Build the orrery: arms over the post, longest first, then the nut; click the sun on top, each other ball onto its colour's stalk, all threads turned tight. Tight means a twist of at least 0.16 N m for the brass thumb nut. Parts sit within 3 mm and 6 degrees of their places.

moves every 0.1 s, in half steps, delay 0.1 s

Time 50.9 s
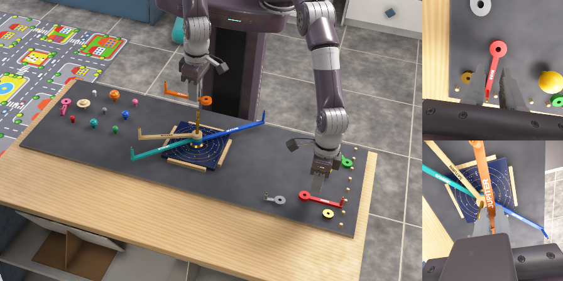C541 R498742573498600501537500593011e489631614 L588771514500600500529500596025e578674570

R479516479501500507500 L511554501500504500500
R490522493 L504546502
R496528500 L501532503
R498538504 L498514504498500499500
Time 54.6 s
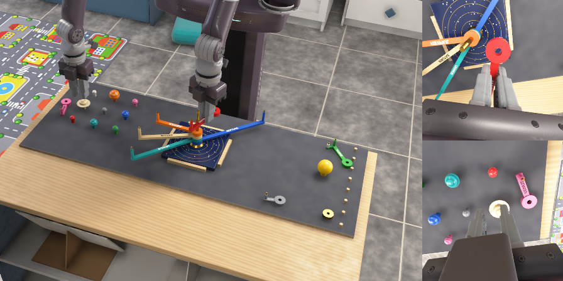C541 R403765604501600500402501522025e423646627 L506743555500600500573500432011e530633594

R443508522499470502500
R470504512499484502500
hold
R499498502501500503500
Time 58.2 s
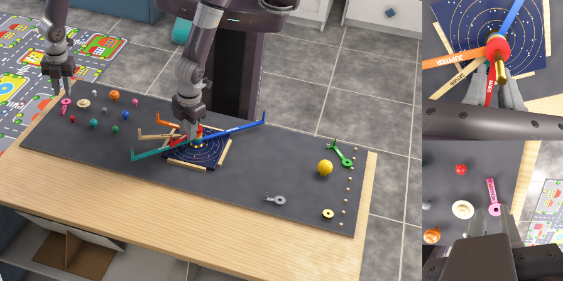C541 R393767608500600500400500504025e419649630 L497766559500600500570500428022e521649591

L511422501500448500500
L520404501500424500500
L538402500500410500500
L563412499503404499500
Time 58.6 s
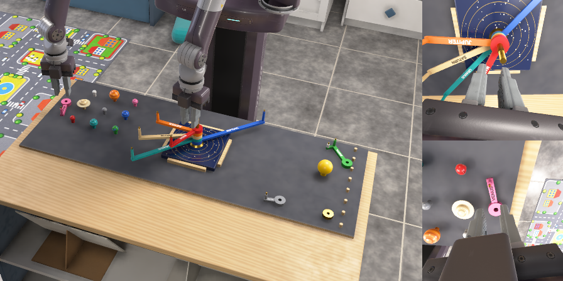C541 R393767608500600500400500504025e419649630 L499749559499600499594500465022e526634596

L585438498503404499500
L601470497502406501500
L608496496500404500500
L613514496501402498500
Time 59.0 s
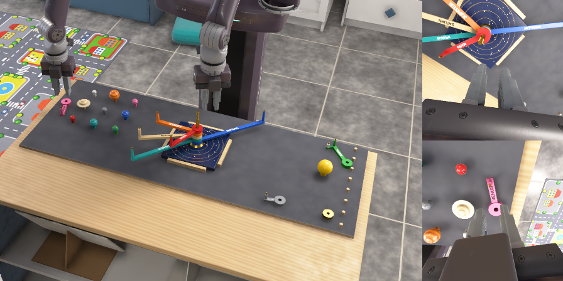C541 R393767608500600500400500504025e419649630 L517738559499600500594501535022e539625597

L610526497501404498500
L607530498501406498500
L607532498500406500503
L612534498500404500500
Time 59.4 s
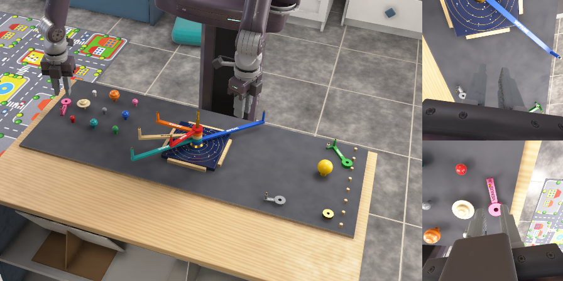C541 R393767608500600500400500504025e419649630 L540744558500600500548500588022e551627593

L610534497501404498500
L610534497501404498500
L608532496499406497500
L610532497499404497500
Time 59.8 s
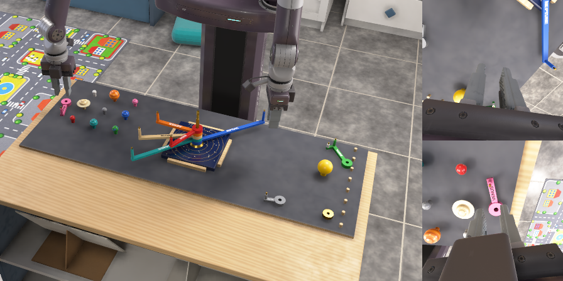C541 R393767608500600500400500504025e419649630 L563751557499600501479499598025e565632588

L609534499500404500500
L607534498498406499500
L608532496499404497500
L610532497501404498500
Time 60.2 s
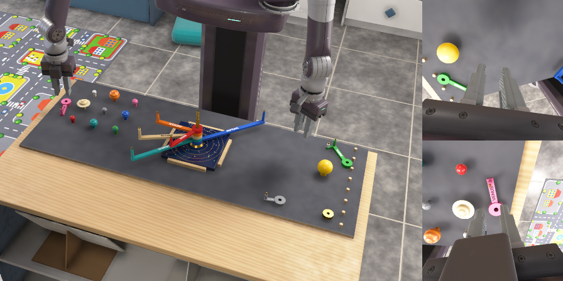C541 R393767608500600500400500504025e419649630 L586758557499600500421499561025e581639586

L610532497501404498500
L607534498499406497500
L597530497499414497500
L575522500499434497500
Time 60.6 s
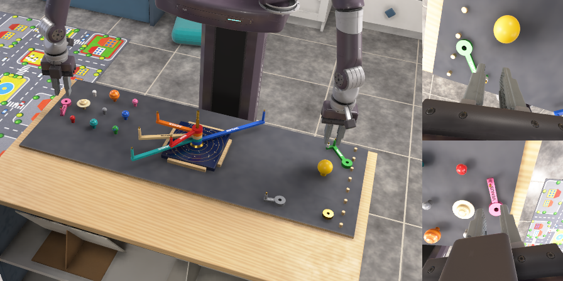C541 R393767608500600500400500504025e419649630 L608766556499600500400499495025e595647586

L550512502499458497500
L523506502499480497500
hold
hold
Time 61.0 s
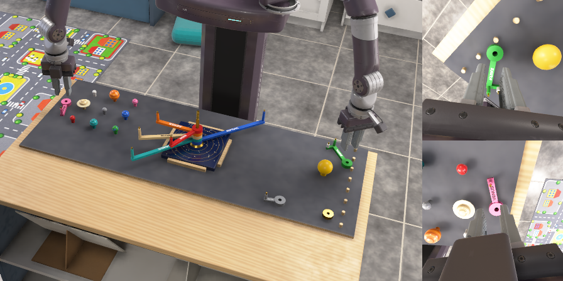C541 R393767608500600500400500504025e419649630 L617768556500600500405500468025e599650586

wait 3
L499498502
hold
hold
L491514518
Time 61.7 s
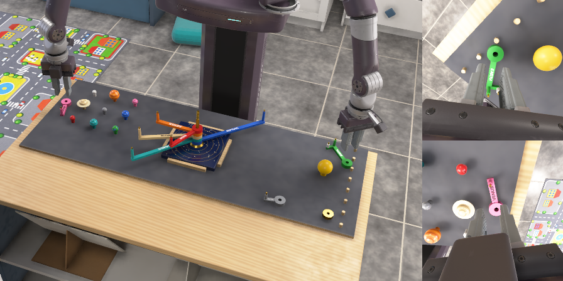C541 R393767608500600500400500504025e419649630 L617768556500600500405500469025e599650586

L485534531
L489550528500498500500
L494556517
L496550509
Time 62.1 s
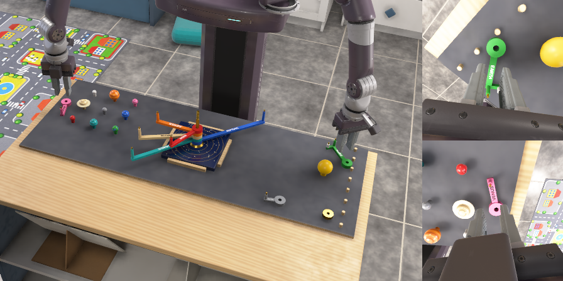C541 R393767608500600500400500504025e419649630 L614777561500600500405500468025e599657585

L499534502
L501516503
hold
L499498502
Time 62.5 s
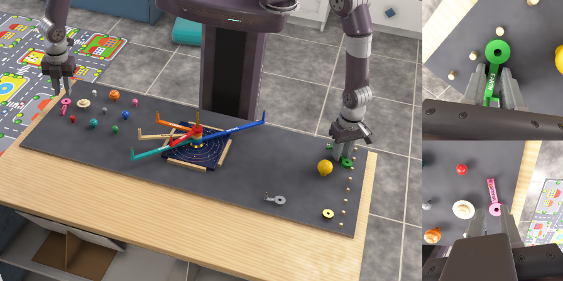C541 R393767607500600500400500504025e419649630 L614783561500600500405500468025e600661585

hold
L500498500500500500475
hold
hold
